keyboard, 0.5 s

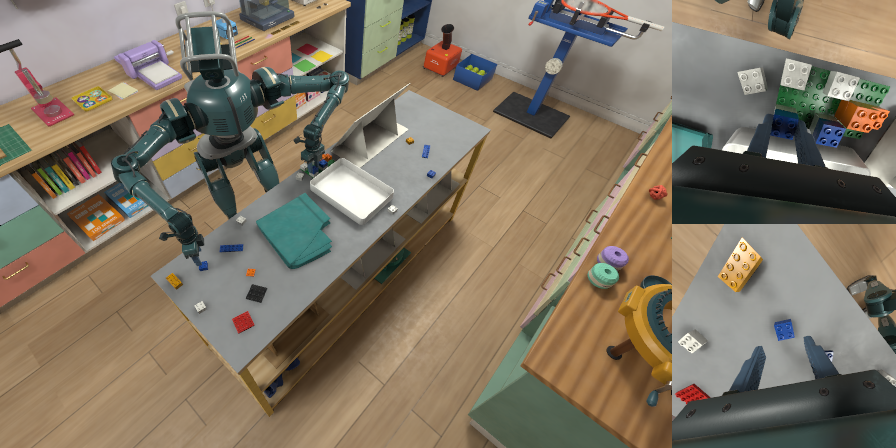R -523 1228 774, 1 100 0, -25 1 97, 54. L -98 1259 1290, -1 100 -2, 68 2 73, 30. Base. Camera 2114, 1 80 60, 100 -1 0

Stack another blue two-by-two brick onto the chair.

L> f11 w1 k2 x8
